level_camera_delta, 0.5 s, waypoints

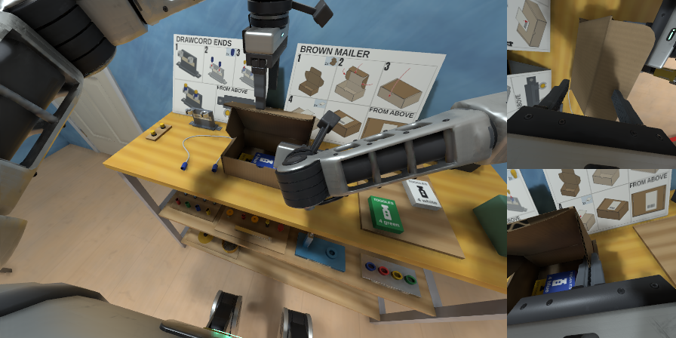R 131 281 328, 31 44 84, 94 0 -34, 2. L 30 165 386, 3 100 8, -34 8 -94, 79. Base. Head 12 47. Camera 399, 0 73 68, 100 0 0

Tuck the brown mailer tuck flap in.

R500500500499500501498 L500553501480500508476 B500500500
